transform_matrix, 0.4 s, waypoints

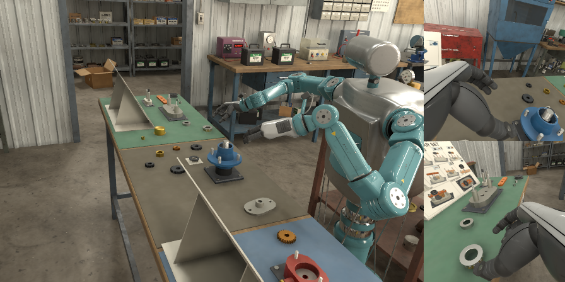R 570 -472 59, 73 20 -66, 26 -96 0, 41, tips 15 8 125, 16 85 125, 6 44 75. L 562 177 234, 23 -73 -64, -96 -29 0, 70, tips 15 -4 125, 21 -90 126, 4 -90 125. Base. Camera 891 1153 657, -17 -90 -40, -99 16 6
right matrix: 0.632 0.264 0.728 0.570 0.174 -0.965 0.198 -0.472 0.755 0.002 -0.656 0.059; gripper: 0.041; thumb: 0.015 0.008 0.125; index: 0.016 0.085 0.125; middle: 0.006 0.044 0.075
left matrix: 0.185 -0.956 0.228 0.562 -0.613 -0.294 -0.733 0.177 0.768 -0.004 -0.640 0.234; gripper: 0.070; thumb: 0.015 -0.004 0.125; index: 0.021 -0.090 0.126; middle: 0.004 -0.090 0.125
base: 0.000 0.000 0.000

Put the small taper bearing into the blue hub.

right matrix: 0.633 0.264 0.728 0.617 0.175 -0.964 0.198 -0.460 0.754 0.002 -0.657 0.016; gripper: 0.042; middle: 0.006 0.044 0.074
left matrix: 0.185 -0.956 0.228 0.563 -0.613 -0.294 -0.734 0.176 0.768 -0.004 -0.640 0.234; gripper: 0.071
